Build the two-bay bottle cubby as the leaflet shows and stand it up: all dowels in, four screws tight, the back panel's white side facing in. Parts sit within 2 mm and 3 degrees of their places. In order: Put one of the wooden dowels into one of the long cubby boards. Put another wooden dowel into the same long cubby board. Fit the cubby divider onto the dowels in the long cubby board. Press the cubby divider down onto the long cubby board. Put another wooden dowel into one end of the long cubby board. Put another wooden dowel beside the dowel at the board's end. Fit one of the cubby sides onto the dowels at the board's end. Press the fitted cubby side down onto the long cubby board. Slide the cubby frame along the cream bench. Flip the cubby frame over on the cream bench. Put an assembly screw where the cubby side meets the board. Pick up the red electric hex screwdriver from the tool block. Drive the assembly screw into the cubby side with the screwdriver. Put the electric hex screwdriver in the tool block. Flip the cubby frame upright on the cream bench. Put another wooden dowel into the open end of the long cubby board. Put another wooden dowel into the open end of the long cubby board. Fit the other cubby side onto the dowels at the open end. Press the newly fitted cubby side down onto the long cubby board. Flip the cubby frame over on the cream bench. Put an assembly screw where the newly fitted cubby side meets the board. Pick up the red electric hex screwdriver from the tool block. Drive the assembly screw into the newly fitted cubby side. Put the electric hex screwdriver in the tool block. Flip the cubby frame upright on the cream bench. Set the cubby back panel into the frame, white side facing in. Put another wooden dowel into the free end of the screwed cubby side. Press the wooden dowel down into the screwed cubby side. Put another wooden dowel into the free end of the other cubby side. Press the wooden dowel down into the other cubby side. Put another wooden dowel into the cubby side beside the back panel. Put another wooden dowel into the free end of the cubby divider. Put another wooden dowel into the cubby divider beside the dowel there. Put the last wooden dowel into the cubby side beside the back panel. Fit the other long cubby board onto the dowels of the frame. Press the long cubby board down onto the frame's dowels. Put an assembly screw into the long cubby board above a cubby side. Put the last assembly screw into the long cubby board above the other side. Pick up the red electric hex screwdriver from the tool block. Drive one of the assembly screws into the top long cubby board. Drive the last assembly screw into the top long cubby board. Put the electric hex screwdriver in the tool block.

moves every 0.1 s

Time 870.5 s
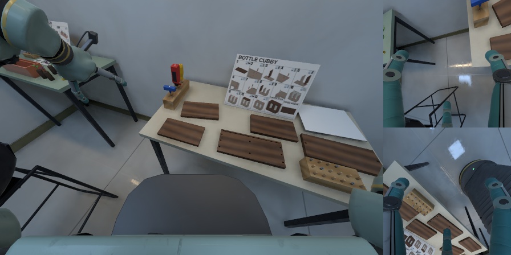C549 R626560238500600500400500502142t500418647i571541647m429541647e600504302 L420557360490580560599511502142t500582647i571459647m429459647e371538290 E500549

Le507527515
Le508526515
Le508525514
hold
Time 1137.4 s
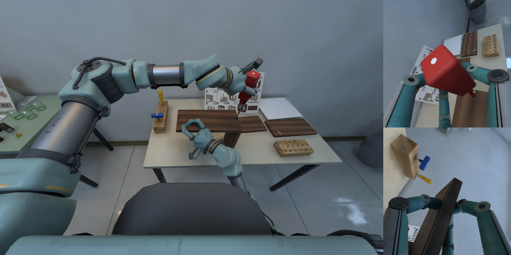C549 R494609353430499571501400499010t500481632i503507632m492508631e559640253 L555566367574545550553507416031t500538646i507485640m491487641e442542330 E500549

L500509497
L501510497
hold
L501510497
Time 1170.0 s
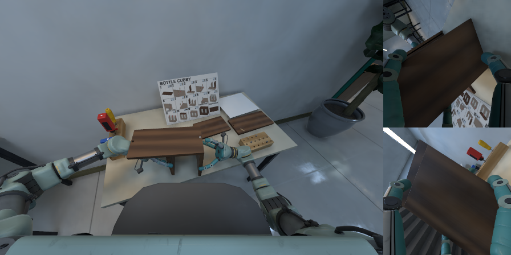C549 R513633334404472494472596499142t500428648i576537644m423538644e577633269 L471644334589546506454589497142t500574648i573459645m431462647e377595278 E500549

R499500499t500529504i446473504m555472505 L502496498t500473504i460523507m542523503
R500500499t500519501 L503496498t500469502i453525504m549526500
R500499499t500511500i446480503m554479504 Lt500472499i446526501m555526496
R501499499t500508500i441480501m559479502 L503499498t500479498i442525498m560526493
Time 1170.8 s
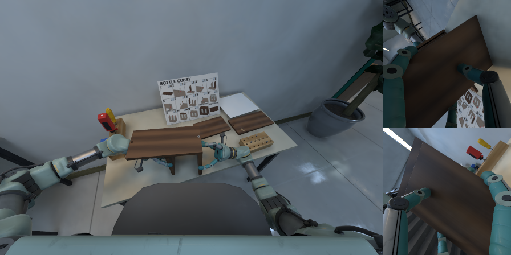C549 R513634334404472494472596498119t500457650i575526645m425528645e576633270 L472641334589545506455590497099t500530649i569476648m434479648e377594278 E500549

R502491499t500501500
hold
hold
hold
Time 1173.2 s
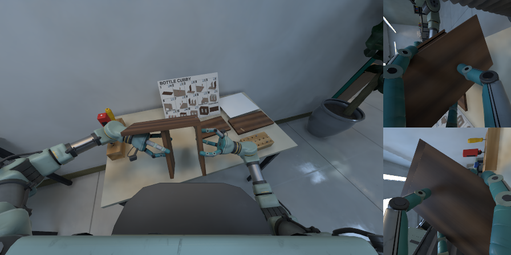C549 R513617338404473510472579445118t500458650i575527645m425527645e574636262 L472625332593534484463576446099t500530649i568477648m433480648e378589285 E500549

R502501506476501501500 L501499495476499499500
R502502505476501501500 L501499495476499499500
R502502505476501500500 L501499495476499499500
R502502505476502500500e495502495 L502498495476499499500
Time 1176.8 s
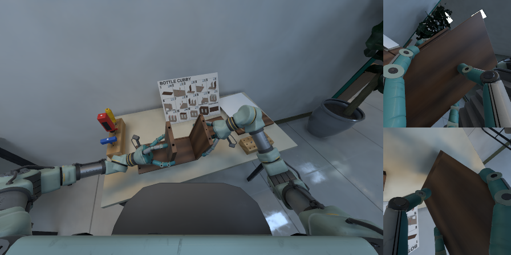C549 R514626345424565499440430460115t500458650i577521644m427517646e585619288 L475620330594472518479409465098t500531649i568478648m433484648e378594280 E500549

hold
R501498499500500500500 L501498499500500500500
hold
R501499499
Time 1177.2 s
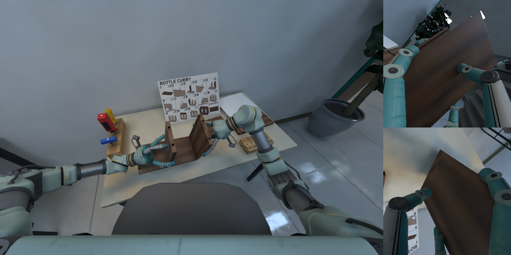C549 R514626345424565499441430460115t500458650i577521644m427516646e585619289 L474620330594470518478409466098t500531649i568478648m433484648e378594280 E500549

hold
hold
hold
hold
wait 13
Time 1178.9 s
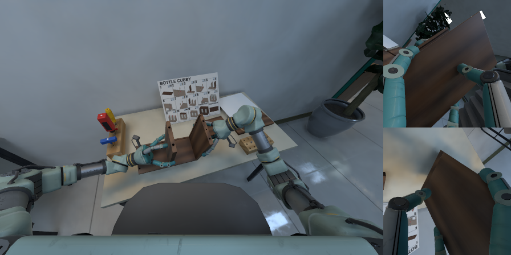C549 R514626345424565499441430460115t500458650i577521644m427516646e585619289 L475620330594471518478409466098t500530649i568478648m433484648e378594280 E500549

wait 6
R501499498 L501500498
R501511498498500497500 L500514499497500498500e508507506
R501522498495500494500 L500528499494500495500e517514512
R501523499492500491500 L499531500492500493500e521516514
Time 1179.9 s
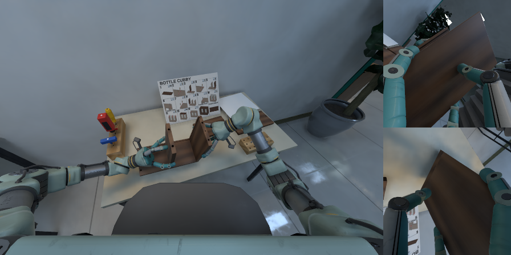C549 R514630345426567497438431462115t500458650i577521644m427516646e585620289 L474625330593468519475408469098t500530649i568478648m433484648e380596281 E500549

R502515500491500490500 L500523500491499492500e519515512
R501506500491501490500 L500514500491499492500e516511510
R501502499491501490500m560491499 L500510499491500492500e514510509
R501499499491501490500e500482520 L500508499491500492500e514510507
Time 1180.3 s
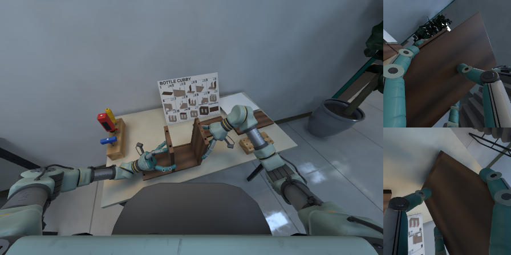C549 R514634345434574490431434470115t500458650i577521644m427516646e584617292 L474631330589461523466409478098t500530649i568478648m433484648e385601284 E500549

R501499500491500491500e502480521 L500508500491500492500
R501503500494500493500 L500510500
R501509499 L501512499496500497500
R501512499 L500513499
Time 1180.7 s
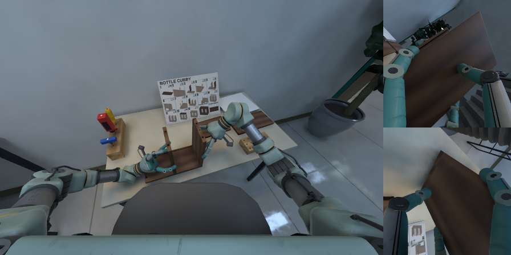C549 R514636345439578484427437474115t500458650i577521644m427516646e585612297 L474635330587457525460410485098t500530649i568478648m433484648e389604285 E500549

R501512498 L501512498
R501510499500500500500 L501510499
R499498500 L500497500499500500500
hold
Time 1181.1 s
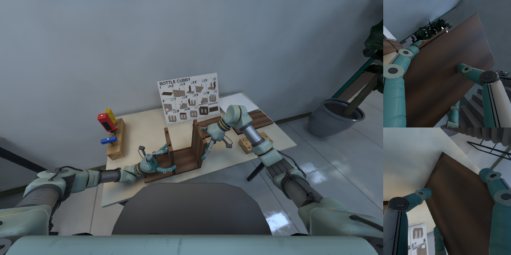C549 R513639346438577485427437475114t500458650i576521645m427516646e583614298 L473636332587458525461409484098t500530649i568478648m433484648e390606287 E500549

L499496500
hold
hold
L499496500500500500500
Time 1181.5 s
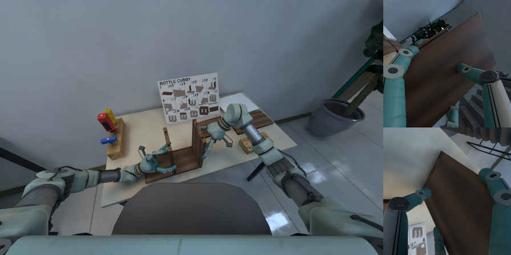C549 R514637346439578484427437474114t500458650i576521645m427516646e584613298 L473635331587458525460410485098t500530649i568478648m433484648e390605286 E500549

L499493500
R500497499 L499489500
L500486499
hold
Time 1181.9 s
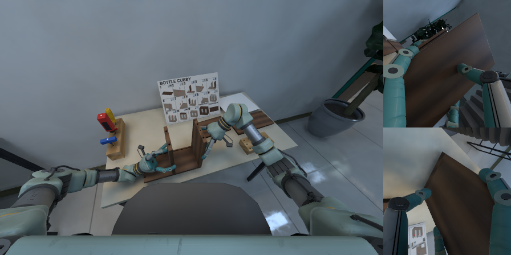C549 R514637345439578484427437474114t500458650i576521645m427516646e585613296 L473633330587458525461409485098t500530649i568478648m433484648e389604285 E500549

hold
hold
hold
L501499499500500500500
hold
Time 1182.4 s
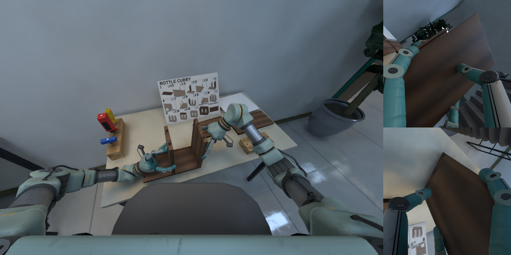C549 R514637345439577484427437474114t500458650i576521645m427516646e585613297 L473633330587459526461409485098t500530649i568478648m433484648e388603285 E500549

hold
hold
hold
hold
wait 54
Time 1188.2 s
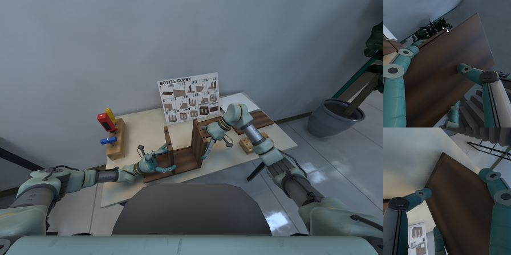C549 R514637345439578484427437474114t500458650i576521645m427516646e585613297 L473633330587459526461409485098t500530649i568478648m433484648e388603285 E500549

R501501499499500502500 L502500499498500503500e499494506
R502505499497501505500 L502505500496500507500e498488510
R502509498495501507500 L503509500495501510500e497483514
R502510498494501508500 L503511500494501511500e498482515
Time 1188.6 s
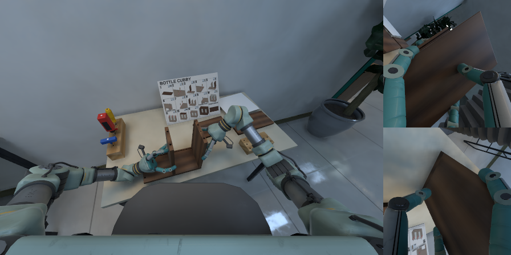C549 R514640345435574482430433477114t500458650i576520645m427515646e584614295 L474635331590465527467406489098t500531649i568478648m433484648e388601287 E500549

R501507499496501506500 L502510499496501509500
R501504499i437488500 L502508499497500507500
hold
hold
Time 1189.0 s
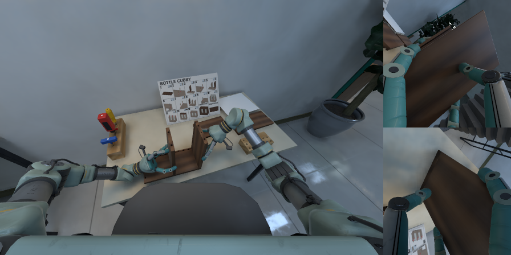C549 R514641345432571481433429479114t500458650i576519645m427516646e584616295 L474637331591468527469405491099t500534649i569482648m434486648e388599290 E500549

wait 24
L500504500
hold
hold
L501504500
hold
L501504500
hold
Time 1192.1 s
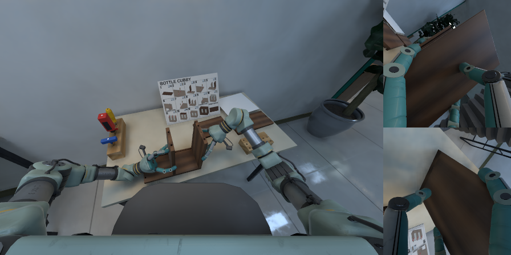C549 R514641346432570481433429479114t500458650i576519645m427516646e584616295 L474638331591467527469405490099t500534649i569482648m434487648e389600290 E500549

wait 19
Rt500499501i439486500m559489499 Lt500497501i441515496m561513492
Rt500497501i443489502m555492501 Lt500500501i446513497m557511494
R501500500t500484500i460498505m538502504 L501503500t500509501i459505500m542502499
Rt500470498i484513505m513516504 L500501499t500525498i480492500m519488500
R502500500t500472496i489514502m508517501 L500499499t500522498i481492499m517487499
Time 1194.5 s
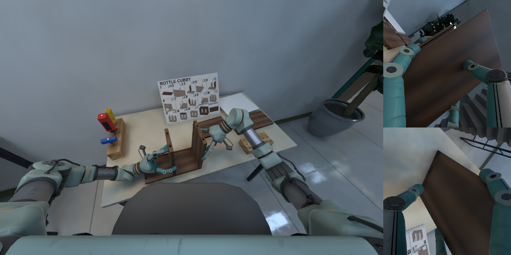C549 R514642345432571481432429479133t500436650i576524645m424524645e584616294 L474638331591469527470405491112t500549649i569478646m433480647e388599290 E500549

Rt500478497i496518502m502520501 L500496499t500526496i486488499m513484499
R502496498t500492498i491512502m508513502 L500494498t500523495i488490500m510487499
R502496498t500489497i496513501m503514501 L499495497t500524497i495486502m504483501
Rt500493498i494510501m505510501 L499496497t500506501i486491503m513489502
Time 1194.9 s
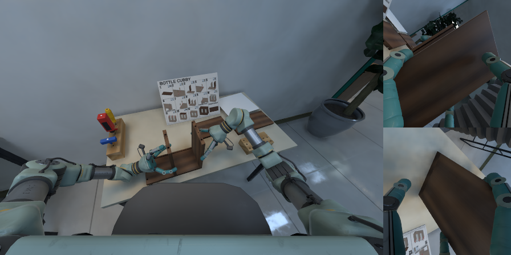C549 R515642345432571480432429480142t500419646i578537644m421538644e584615294 L474636331592472528473404492140t500579645i569465644m431464644e386597289 E500549

Rt500488495i500514497m500514497 L499497498t500502502i491489503m507488503
R500497499t500497499i495512500m508513500 L499497498t500496502i489493503m510492503
R501497499t500492495i500515495m501514495 L500496498t500507500i496489503m503489503
Rt500500499i494510500m508508500 L500496498t500503500i493494503m507494503
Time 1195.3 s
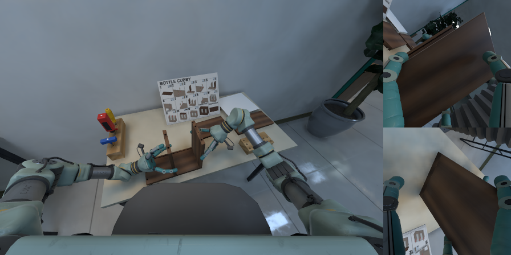C549 R515642345432571480432429480142t500410642i581550640m419551640e584615294 L473635331592472528473404492142t500580647i571455645m428453645e385596289 E500549

Rt500492494i501510494m500509495 L500496498t500510497i500492500m500493500
R499499499t500498499i496505498m505505499 L501496498t500507497i500494499m501495499
Rt500490493i504508492m497508493 L501495498t500507497i501495498
R499500499i506504493m495505494 L501495498i501499499m502498499
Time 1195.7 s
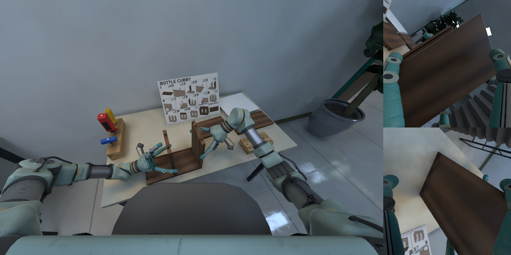C549 R515642346432570480433429480142t500403637i582557635m419557635e584615294 L473634331592473528474404492142t500588644i574449643m427448643e384595289 E500549

R500500498i507503493m494504494 Li500502499m501500499
Ri505497498m495500497 Li500503500m500502500
Rt500499499 Li500504500m499503500
Ri506496499m494499497 Li501503501m496507501
